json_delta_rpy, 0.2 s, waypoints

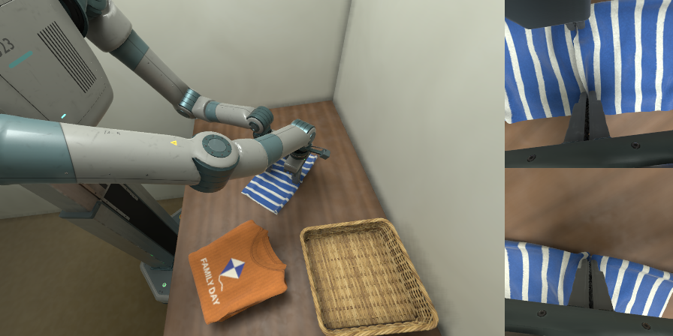R 619 112 14, -3 2 -100, -49 -87 0, 2. L 510 171 14, 4 -3 -100, -49 -87 0, 3. Base. Camera 571 -399 764, -14 60 -79, 99 7 -12

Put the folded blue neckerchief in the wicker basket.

{"right": {"position": {"x": -0.1, "y": -0.8, "z": 2.9}, "rotation": {"roll": 0.0, "pitch": 0.1, "yaw": -0.1}, "grip": 0.00}, "left": {"position": {"x": -0.4, "y": 0.7, "z": 2.3}, "grip": 0.00}, "base": {"forward": -0.2, "left": 0.0, "turn_left": 0.0}}
